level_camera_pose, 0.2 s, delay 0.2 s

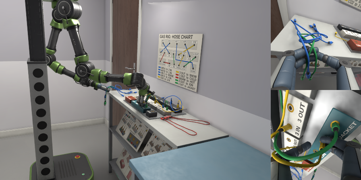R 79 441 1386, 9 95 31, -56 30 -77, 23, tips 0 -20 130, 12 18 131, -12 22 132. L -202 444 1738, 89 40 22, 32 -19 -93, 0, tips 0 4 129, 12 -2 131, -12 -3 130. Base. Camera 1334, 1 24 97, 100 -3 0
R520610597509595531444530423023t500500500i500500500m500500500 L450611685589540522532481407000t500500500i500500500m500500500 B500500500

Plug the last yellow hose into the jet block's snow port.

R518611595509594532443531424031i500513504m500502500 L449611684t500494496i500505497m500505497 B500500499
